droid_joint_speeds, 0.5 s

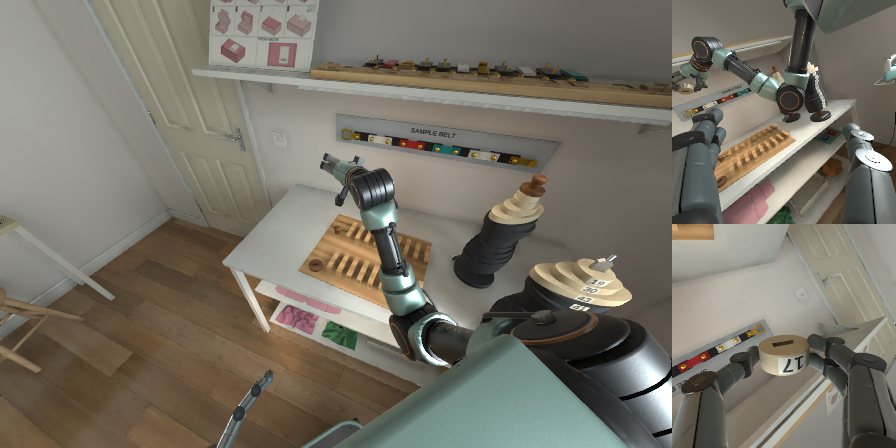R joints 24 8 122 -5 -73 -52, 652 -300 462, 94 -16 -29, 28 84 46, 49, tips 0 -33 145, 12 33 146, -12 33 147. L joints -50 6 138 -82 77 154, 196 18 309, 15 -99 5, -90 -16 -40, 126, tips 0 75 145, 12 -74 147, -12 -74 147. Torso joints 797. Base. Head -26 43. Camera 126 -36 784, 66 -32 -68, -44 -90 0

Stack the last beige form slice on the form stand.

[-0.08, 0.08, 0.11, 0.18, 0.25, -0.48, 0.73, 0.000, 0.000, 0.000, 0.000, 0.000, 0.000, 0.000, 0.000, 0.000, 0.00, 0.00, 0.00, 0.00, 0.00, 0.00, 0.00, 0.000, 0.000, 0.000, 0.000, 0.000, 0.000, 0.000, 0.000, 0.000, 0.000, 0.000, 0.000, 0.000, 0.00, 0.00]
